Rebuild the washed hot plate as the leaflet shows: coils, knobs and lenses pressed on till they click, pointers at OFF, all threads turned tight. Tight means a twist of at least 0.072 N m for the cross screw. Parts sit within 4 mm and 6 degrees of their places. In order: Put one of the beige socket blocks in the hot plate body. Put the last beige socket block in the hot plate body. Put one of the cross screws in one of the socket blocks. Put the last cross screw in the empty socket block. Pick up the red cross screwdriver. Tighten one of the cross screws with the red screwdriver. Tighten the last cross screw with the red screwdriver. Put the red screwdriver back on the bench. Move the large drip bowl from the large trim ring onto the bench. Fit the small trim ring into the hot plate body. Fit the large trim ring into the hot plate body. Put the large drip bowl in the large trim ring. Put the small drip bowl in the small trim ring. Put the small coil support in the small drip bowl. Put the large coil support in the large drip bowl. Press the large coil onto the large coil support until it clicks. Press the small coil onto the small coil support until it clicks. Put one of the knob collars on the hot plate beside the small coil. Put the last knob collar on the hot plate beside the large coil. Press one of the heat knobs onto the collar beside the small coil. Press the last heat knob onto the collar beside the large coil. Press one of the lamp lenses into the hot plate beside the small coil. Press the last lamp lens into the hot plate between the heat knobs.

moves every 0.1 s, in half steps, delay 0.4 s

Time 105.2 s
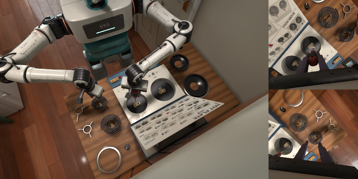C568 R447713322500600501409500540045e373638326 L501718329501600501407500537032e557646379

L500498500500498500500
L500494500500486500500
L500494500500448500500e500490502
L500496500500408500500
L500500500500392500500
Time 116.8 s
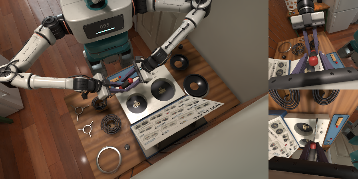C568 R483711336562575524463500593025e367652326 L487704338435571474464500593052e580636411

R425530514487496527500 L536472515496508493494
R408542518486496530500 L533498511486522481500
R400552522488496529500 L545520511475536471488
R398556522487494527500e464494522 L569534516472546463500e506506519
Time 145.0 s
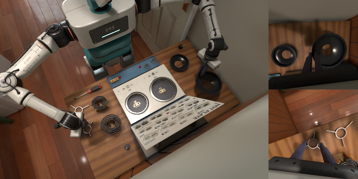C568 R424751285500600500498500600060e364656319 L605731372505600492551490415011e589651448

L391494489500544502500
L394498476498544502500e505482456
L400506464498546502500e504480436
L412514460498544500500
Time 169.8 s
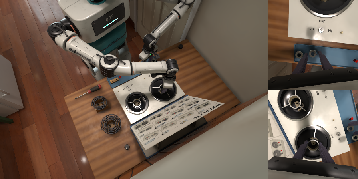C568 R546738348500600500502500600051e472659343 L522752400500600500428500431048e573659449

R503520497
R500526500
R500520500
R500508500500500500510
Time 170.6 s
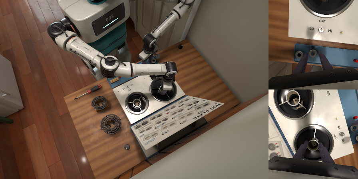C568 R547743347501600500503500600051e472662343 L523752400500600500428500431048e573659449

R500484500
R498472498
R481466488500510500500
R461466472500522500504
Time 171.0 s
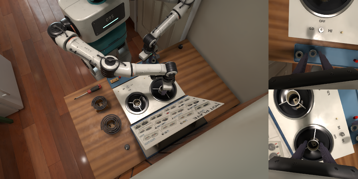C568 R547743347501600500503500600057e472662344 L523752400500600500428500431048e573659449

R440474458500526502500
R423484449500526502505e432472431 Le500500498
R416492444500526500500
R416496442502526500506
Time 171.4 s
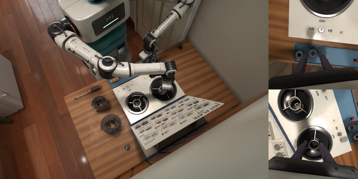C568 R544737345501600499509501600057e470659340 L523752400500600500428500431048e573659449

R416500444502524502500
R416500444500522502500
R416502444500522502500
R416504444500522502500
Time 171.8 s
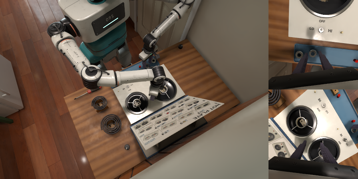C568 R527734334501600499528501596063e456653325 L522752400500600500428500431048e573659449

R416504442500522502500
R416504442500522502503
R416506444500522502500
R416508444500522502500
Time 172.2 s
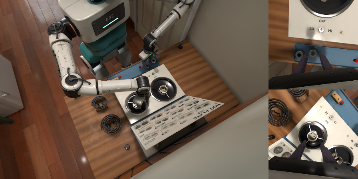C568 R507734320501600499547500588063e433652313 L522752400500600500428500431048e573659449

R418508444500522500500e427494495
R418508444500522500500e426494500
R416506444500524502500
R416508444500524502500
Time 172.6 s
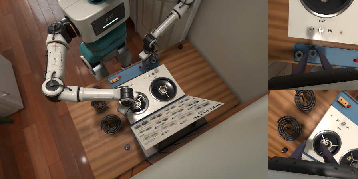C568 R490735308500600500560500580066e419652310 L522752400500600500428500431048e573659449

R421510446500526500500
R428510450500526500500
R445506463500522502500
R464504475500518502500
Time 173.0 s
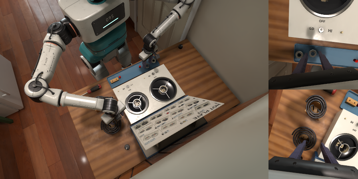C568 R472737296500600500573500568066e402651310 L522752400500600500428500431048e573659449

R483502487498512500500
hold
hold
R500500500500500502500
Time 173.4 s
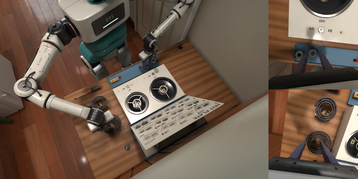C568 R457738286500600500585500553066e389653312 L522752400500600500428500431048e573659449

hold
hold
R500510500500496500500
R502520498500492500500
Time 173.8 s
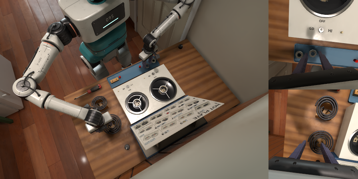C568 R457739285500600499586500551066e388653312 L522752400500600500428500431048e573659449

R502524498
R502522500
R500516502
R500508500
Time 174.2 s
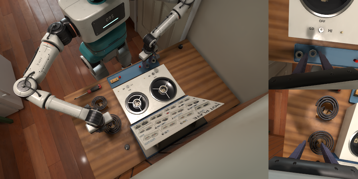C568 R457740285500600500585501553066e389654312 L522752400500600500428500431048e573659449

hold
hold
R500500500500500500460
R500500500500500500460
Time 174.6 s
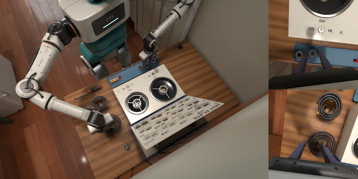C568 R457744285500600500584501554066e390655311 L522752400500600500428500431048e573659449

R500500500500500500460
hold
R500498500500500500490
R500498500500500500490
R500496500500500500490
R500476500
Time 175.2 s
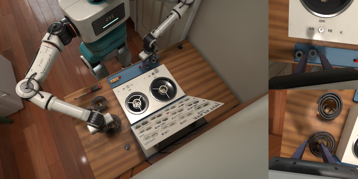C568 R457744285500600500584501554058e390655311 L522752400500600500428500431048e573659449

R500454500
R502438500
R505432503
R519440514e504472501
R539454528
R560466542500502500500
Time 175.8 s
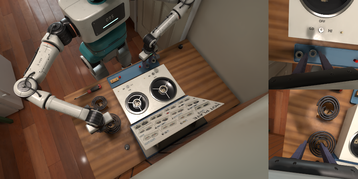C568 R457738285499600499584501554058e389654312 L522752400500600500428500431048e573659449

R577476553
R584484558502502500500
R584490559502502498500
R584494559502502498500
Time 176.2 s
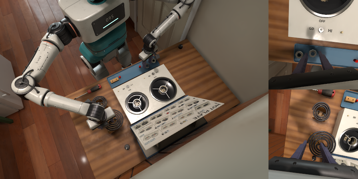C568 R463726289499600499584501554058e391649312 L522752400500600500428500431048e573659449

R584496559
R584496558500502500500e581490507
R584496558500502498500e585488512
R584498558 L500500500
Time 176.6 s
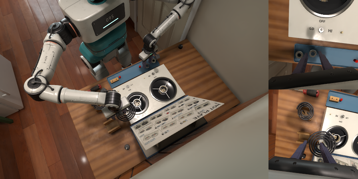C568 R481723302500600500585500552058e405647310 L523752400500600500428500431048e573659449

R584502559500502498500
R584502559
R584502559502502498500
R584504558
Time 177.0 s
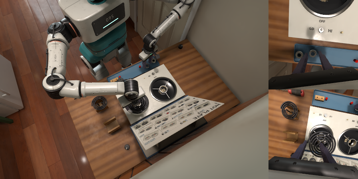C568 R500722315499600500586501551058e423645311 L523752400500600500428500431048e573659449

R584506558500502498500
R582506556
R575508551500502498500
R556510539
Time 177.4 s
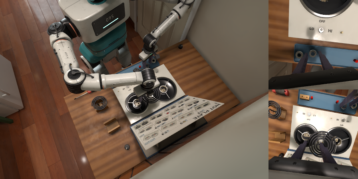C568 R518723328500600500587500550058e442646318 L523752400500600500428500431048e573659449

R536510525
R519506510
R507502503
hold
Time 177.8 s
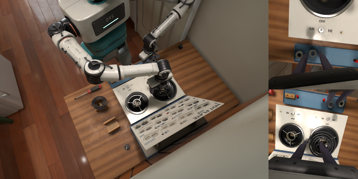C568 R535725340499600500588500548058e460649329 L523752400500600500428500431048e573659449

hold
R500504500500502500500
R502514502
R502532502
R502546500500500500500
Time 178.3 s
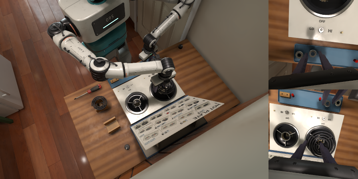C568 R539727343500600500587500548058e464650334 L523752400500600500428500431048e573659449

R500552500
R500548500
R500532500
R500512500500500500510
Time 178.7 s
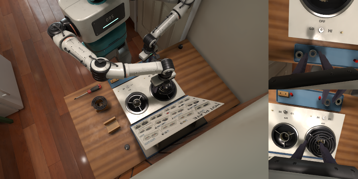C568 R539730343500600500588500548058e465652334 L523752400500600500428500431048e573659449

R500502500500500500505
hold
hold
hold
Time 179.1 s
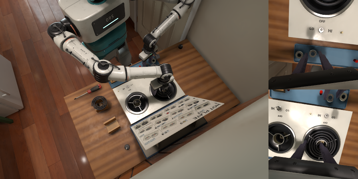C568 R539740343499600500588501548058e466658335 L523752400500600500428500431048e573659449

hold
R500496500
R500484500
R504472501
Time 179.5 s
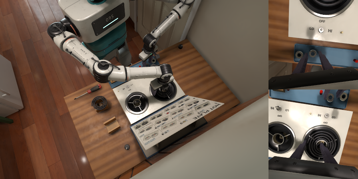C568 R539741343500600500588500548063e466658335 L523752400500600500428500431048e573659449

R523478511
R542494524
R540506524
R526510515
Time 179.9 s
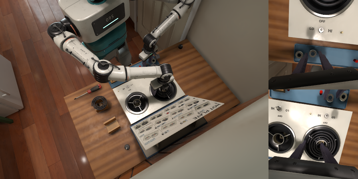C568 R539739343499600500588501548063e466657335 L523752400500600500428500431048e573659449

R513514505500500498500
R504514501
R500510500
hold
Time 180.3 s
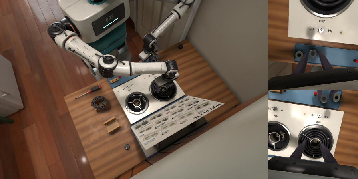C568 R546737347499600500588501548063e472658343 L523752400500600500428500431048e573659449

hold
R500518500
R500526500
R500536500
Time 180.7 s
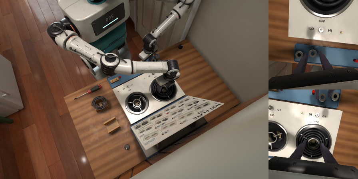C568 R547738348500600500588500548063e473659345 L522752400500600500428500431048e573659449

R500542500
R500544500
hold
hold
R502516500
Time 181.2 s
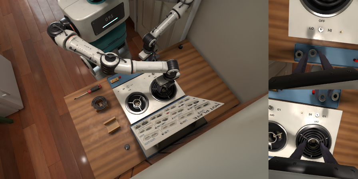C568 R547739348500600500588500548063e474659345 L522752400501600500428500431048e573659449

R498492498500500500497
R476474495500502500500
R450464488500502500495
R424472482500502500500
R407484477
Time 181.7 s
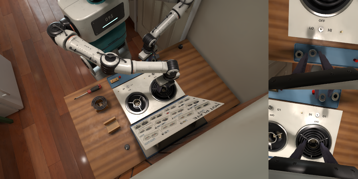C568 R547739348500600500588500548063e473659344 L522752400500600500428500431048e573659449

R398494475500502500500e415470428
R396498475
R397500477502502502500
R396502475503502503496
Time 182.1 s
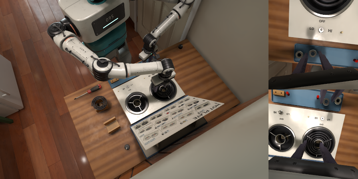C568 R535733345500600500589500546058e459652329 L523752400500600500428500431048e573659449

R396504475500502502500
R397506477500502502495
R397508477500502502500
R398508475500502502500
